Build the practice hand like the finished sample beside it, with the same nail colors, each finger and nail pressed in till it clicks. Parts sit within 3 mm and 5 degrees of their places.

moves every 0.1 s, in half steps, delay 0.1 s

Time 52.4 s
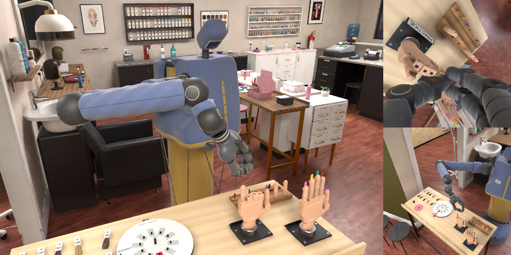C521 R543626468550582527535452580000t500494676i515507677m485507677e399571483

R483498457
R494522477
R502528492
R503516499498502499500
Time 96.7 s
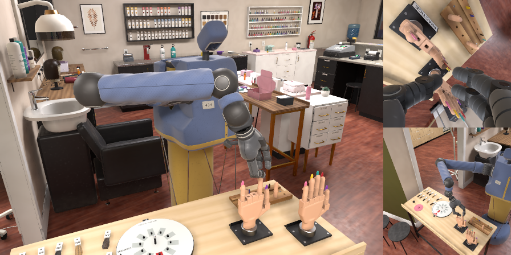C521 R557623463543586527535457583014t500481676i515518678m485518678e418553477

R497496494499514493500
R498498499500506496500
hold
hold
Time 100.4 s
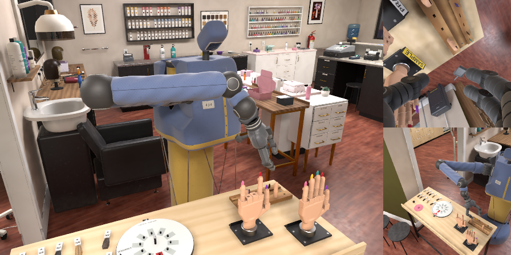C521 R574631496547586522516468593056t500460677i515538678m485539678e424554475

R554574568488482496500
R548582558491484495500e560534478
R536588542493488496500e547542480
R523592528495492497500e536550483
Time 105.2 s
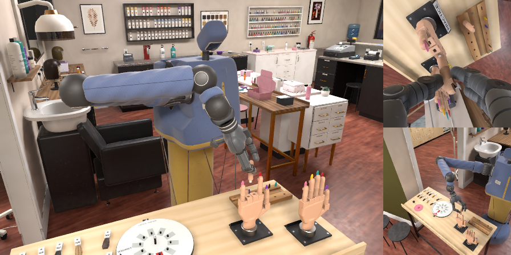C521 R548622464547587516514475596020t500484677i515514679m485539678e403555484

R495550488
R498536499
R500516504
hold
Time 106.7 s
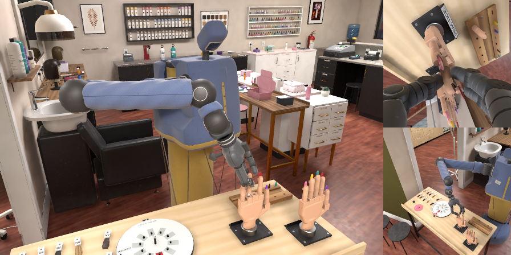C521 R547632461547587516515475596020t500484677i515514679m485539678e403559483

hold
R502502501
R500502504
R500502504
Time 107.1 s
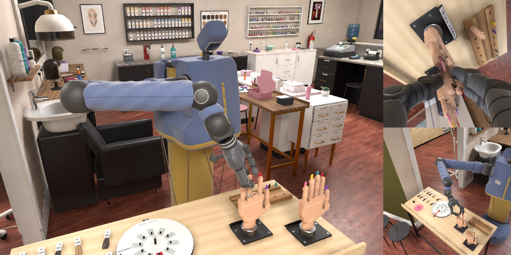C521 R547633461546587519515472595020t500484677i515514679m485539678e404560482

R501502503500498500500
R502506501500496500500
R503508504500492500500
R503508504500488500500
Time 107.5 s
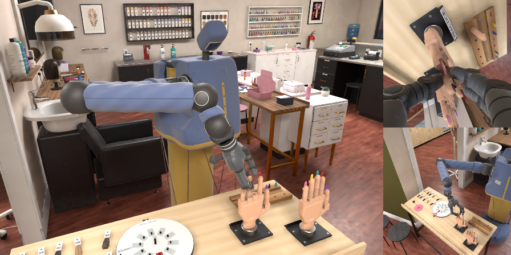C521 R547635461546587520513472595020t500484677i515514679m485539678e404560482

R501504503
hold
hold
hold
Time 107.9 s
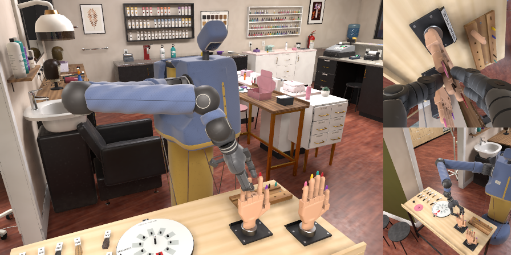C521 R547636461545587522509471595020t500484677i515514679m485539678e405561481

Rt500500499i500499499
Rt500501500i500499500
Rt500499500i500501500m500502500
R501494503t500498500i500502500m500503500
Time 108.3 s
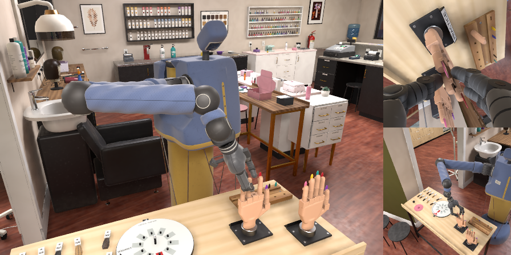C521 R547636461545587522509471595021t500483677i515515680m485539678e406561481

R501470503t500496500i500503500m500505500
R502448501t500487500i500511499m500508500e502478505
R503444486t500479499i500522498m500516500
R504460471m500513500
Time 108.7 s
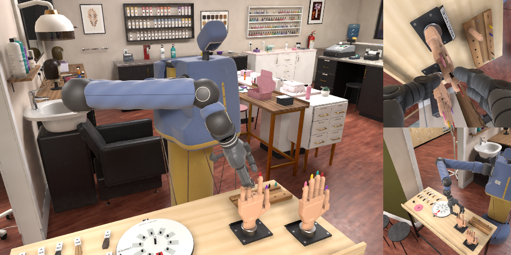C521 R547629460545587522509472595035t500475677i515521679m485545678e406558482

R505480457i500514499m500507500
R504494454t500496500m500499500
R504498472m500495500
Rm500493500
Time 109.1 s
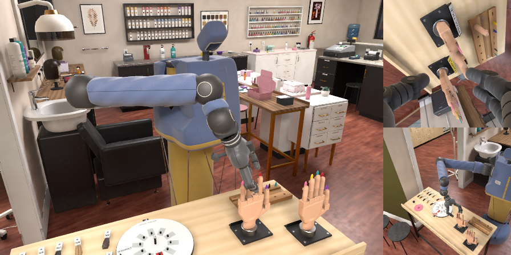C521 R548626451545587522508471595063t500460676i515538678m485554678e409555481

Rm500493500
R500496504m500493500
R501498503m500493500
R502504501m500493500
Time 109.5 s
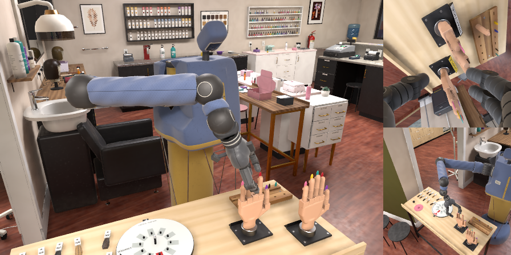C521 R548626451545587522509472595059t500460676i515539678m485546678e410555480

R503508504m500494500
R503514504
R501516503
R499520502i500498500
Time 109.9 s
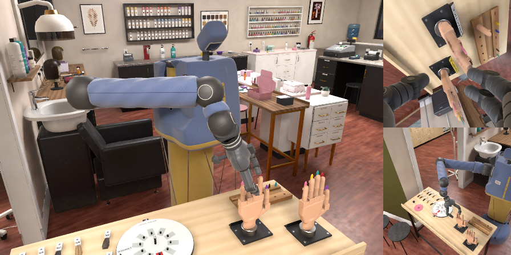C521 R548628451545586522508471595058t500460676i515542678m485540678e410556480

R501526503
R503526504i500495501
R501528503i500493501e496508500
R500528504i500492502
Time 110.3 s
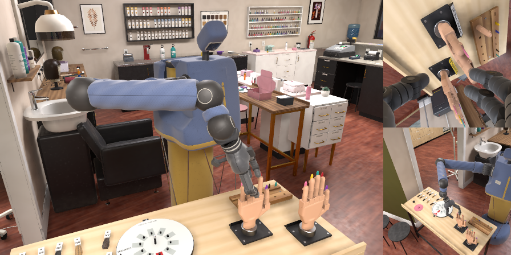C521 R548629451545586523508470595059t500460676i515544677m485539678e410558480

R500524504i500491502
R500508504i500490503
R502488505i500489503
R502478505i500488502
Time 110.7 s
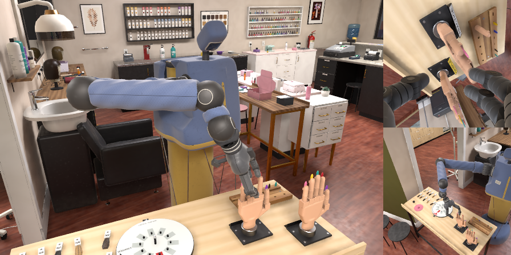C521 R548629451545586525509468594058t500460676i515543678m485539678e411557480

R503476504
R501480503i500490499
Ri500495499
Ri500504499
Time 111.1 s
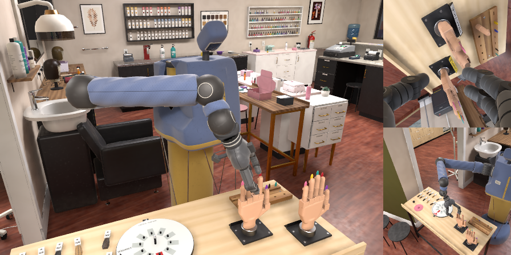C521 R548626451545587522509471595053t500460676i515532679m485539678e410555480

Ri500507499
R502492505t500504500i500493499m500496500
R501470507t500512500i500487499m500488500
R500448513i500487500m500488500
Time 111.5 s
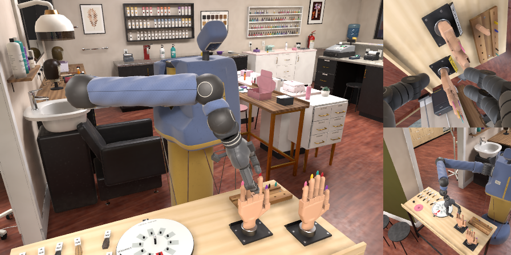C521 R548625451545587522509471595051t500462676i515532678m485538678e410555480

R499448536502502501500t500512500i500488500m500488500e493480510
R497464564503504504500t500512500i500495500m500488500
R496492591504506505500t500510500i500495500m500489500
R495514606505508503500t500505500i500497500m500495500
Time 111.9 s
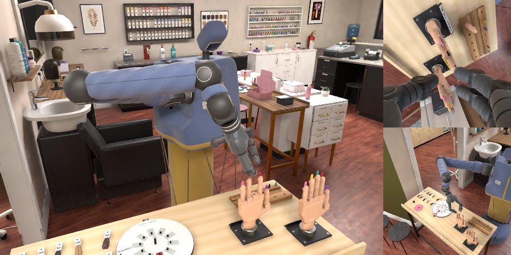C521 R547617458545587522510471595025t500475676i515520678m485525678e408552482

R497530612507508504500t500501500i500499500m500499500e470524509
R497536612509508505500t500503499i500496499m500498499e478522506
R502544610509508505500t500499500i500499500m500499500e485522503
R503550608509508505500t500503499i500497499m500497499e488524501
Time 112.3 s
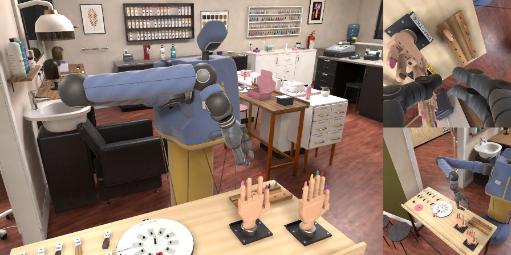C521 R546623483543587523518467593014t500481676i515517678m485519678e403555484

R506556603509508505500t500505498i500496498m500495498e497524496
R507562597509510505500t500508497i500494498m500494498
R511572590509510505500
R515580581508510507500t500496502i500504502m500502502
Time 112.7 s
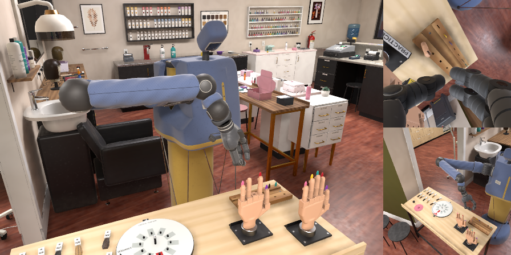C521 R547636503541588524526463589004t500487674i515512676m485514676e403559483

R517590566507508504500m500504502e527536480
R516596550507506504500e525540479
R510598533505504503500e517546482
R507598520502504501500
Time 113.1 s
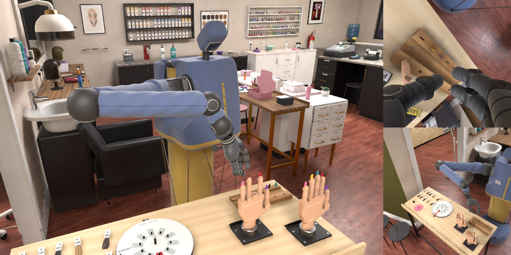C521 R551655515539588527532460586012t500482676i515517678m485516678e410566478

R506596510
R505592503500502500500
R504574497e506540494
R505554496500500500500e500528496
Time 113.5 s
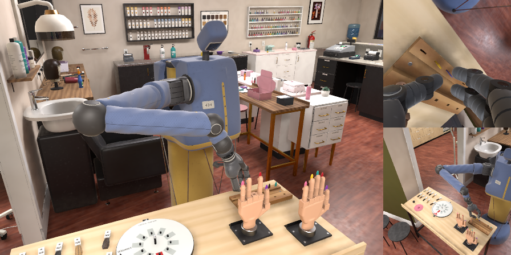C521 R552674517539588527534459585012t500482676i515517678m485517678e414577475

R502528496e500518500
Re495508502
hold
hold
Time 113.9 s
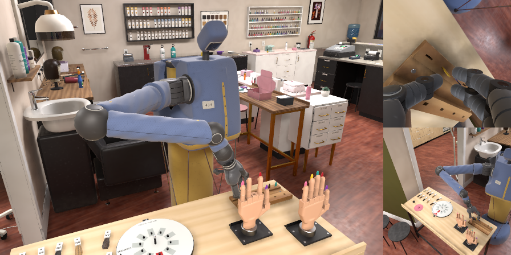C521 R552681516539588527534459585012t500482676i515517678m485517678e415580474

Rt500504500i500495500m500496500
Rm500495500
Rt500505500i500494500
Rt500505500i500494500m500495500
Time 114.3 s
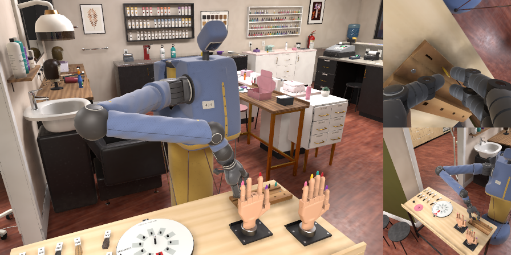C521 R552681516539588527534459585006t500485676i515513678m485513678e415580474

Rt500504500i500494500m500495500
Rt500504500m500495500
Rt500501499i500498499m500499499
Rt500505498i500496498m500497498
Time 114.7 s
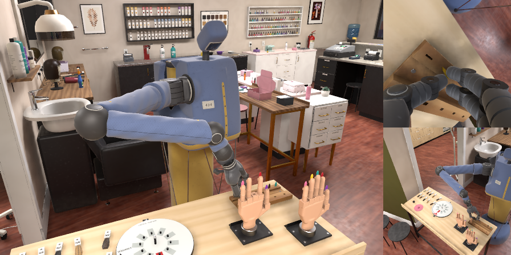C521 R552681516539588527534459585000t500490676i515507678m485508678e415580474

Rt500508497i500493497m500495498
Rt500508497m500494498
R501496503
R501484503
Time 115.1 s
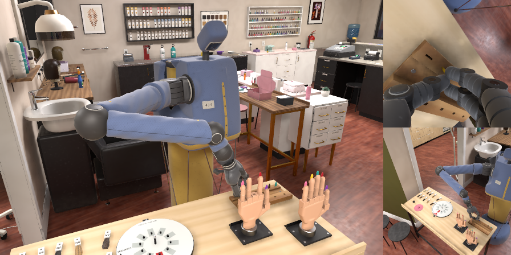C521 R552681516539588527534459585000t500493675i515506677m485506677e415580474

R502466501
R499442493
R494424481501500498500i500494498
R489414462502502496500e454464525
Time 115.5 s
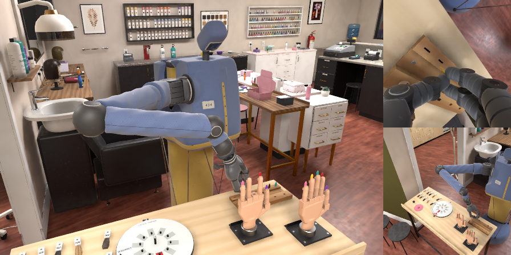C521 R552673514540588527534459585000t500493675i515506677m485505677e414577475

R487410448502502496500
R487412441502502496500
R489416437502502496500i500494497
R490418435502500496500
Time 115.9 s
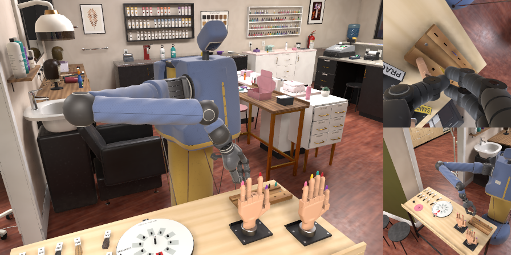C521 R549657505542586527534457584000t500493675i515505678m485505677e405570479

R490418433502500496500e472474519
R492420430500502496500
R492422430500502496500
R493426428502502496500
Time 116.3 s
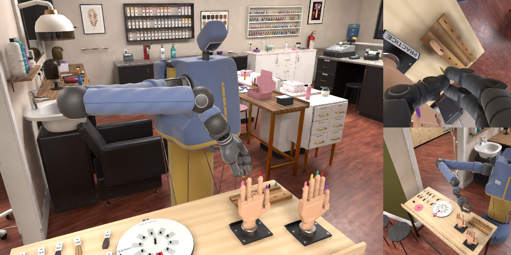C521 R547638488546584528533455583000t500493675i515505677m485505677e400565483

R495428425502502496500
R496430423502502496500e501480503
R498436424500502496500e505474503
R498454436e510482499
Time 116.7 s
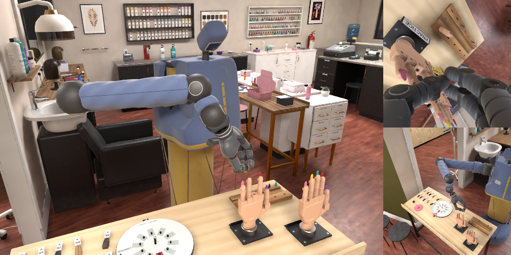C521 R545623472549582529532452582000t500493675i515505677m485505677e399561484

R500478450501502498500e512494495
R503508470
R503528486
R504524497
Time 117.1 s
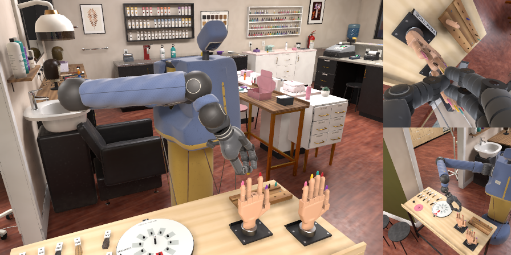C521 R545621462550581529532451581000t500493675i515505677m485505677e402559484

hold
hold
hold
R501498503499502502500
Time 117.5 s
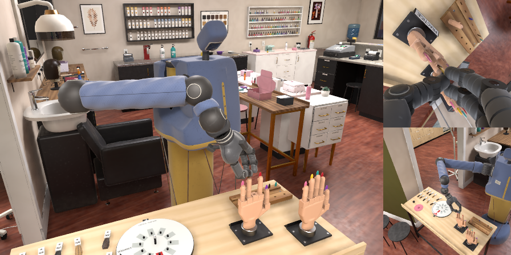C521 R546624461550581529532451581000t500493675i515505677m485505677e402560483

R502498501498502504500
R504500502
R504500502499500502500
R502502501
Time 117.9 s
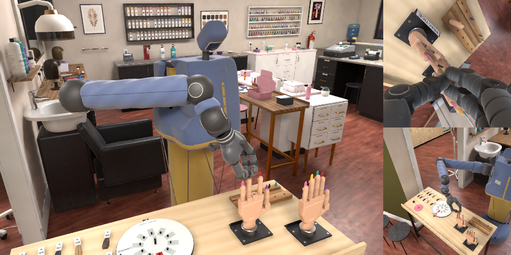C521 R546624461549582528534452581000t500493675i515505677m485505677e403559483

R501500503
R501500503500500504500
R501498503497500510500
R507498504496496516500
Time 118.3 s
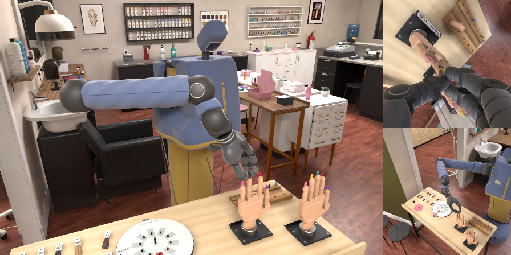C521 R546625461548583528535453581000t500493675i515505677m485505677e404559482

R511500506497490519500
R511500506500480516500
R507500504504474509500e557458487
R504498502503480504500
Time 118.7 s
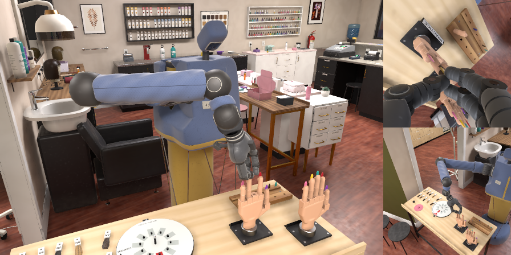C521 R547625461537588530533458584000t500493675i515505677m485505677e414553479

hold
R498496504500498500500
hold
hold
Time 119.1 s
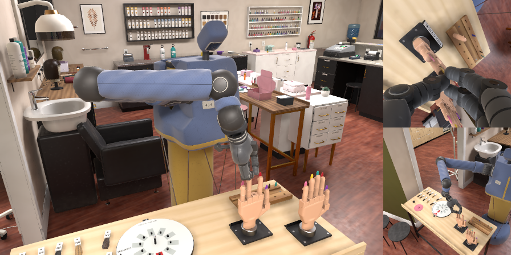C521 R547625461533588534526456586000t500493675i515505677m485505677e418549479

Rt500504498i500495498m500497499
R503498504t500501500i500498500m500499500
Rt500499500i500501500m500501500
Rt500498500i500502500m500502500
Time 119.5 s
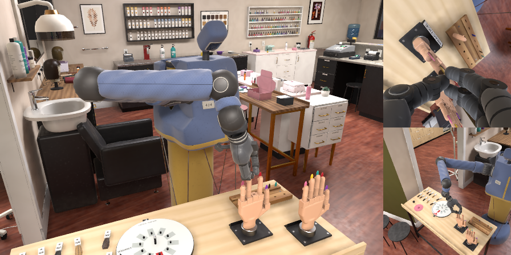C521 R547625461533588535526456586000t500492676i515506678m485506677e418549478

Rt500497500i500503500m500504500
Rt500495500i500505500m500505500
Rt500490501i500511500m500509501
Rt500488501i500509500m500508501
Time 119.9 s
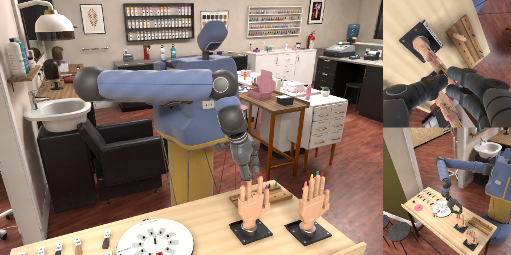C521 R547625461533588535526456586000t500489675i515509678m485510677e418549478

Rt500488501
Rt500494501
Rt500501500m500502500
hold
Rt500503500
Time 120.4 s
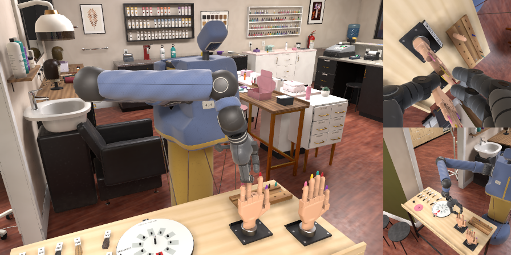C521 R547625461533588535526456586017t500478676i515517678m485517678e418549478

hold
R501494503
R501484503500502500500
R499474502498504499500
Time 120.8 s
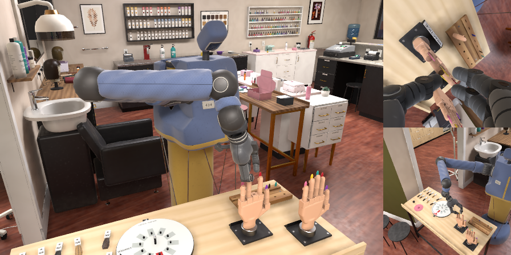C521 R547625461533588535526456586014t500481676i515517678m485518678e418549478

R497476496498508495500
R495486493499514493500
R494496490499520490500
R494498490499520490500
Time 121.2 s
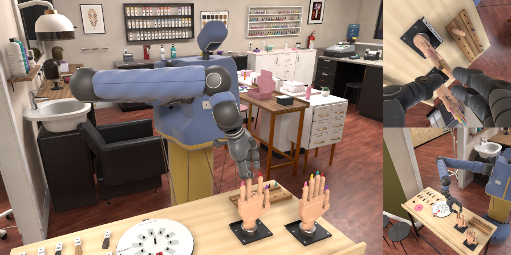C521 R547622459539587531531456584014t500481676i515517678m485518678e414550480

R496498491499518490500
R498498492499516490500
R499498497498510495500
hold
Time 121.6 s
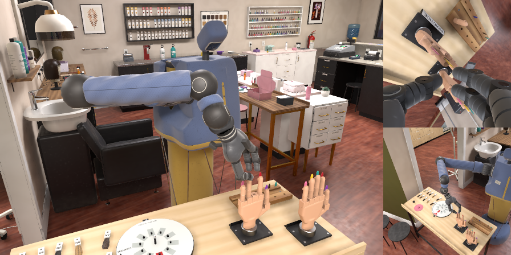C521 R546622457548584525538454580014t500481676i515517678m485518678e406555482

hold
hold
R500504504
R500510504
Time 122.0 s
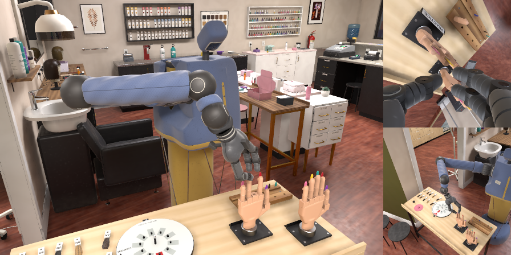C521 R546622457548584524539455580014t500481676i515517678m485518678e405556483

R500512504
R501510503
R501510503e495504502
R501512503e495504502
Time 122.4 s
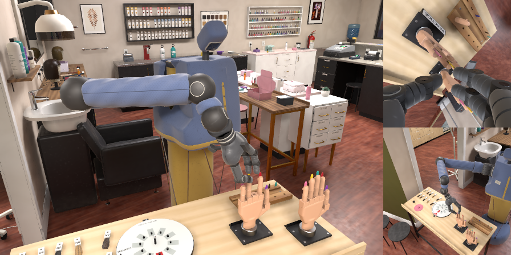C521 R546624457548584525539454580014t500481676i515519678m485518678e404557483

R501516503e496508500
R502518501i500497500
R504518502
R503516504
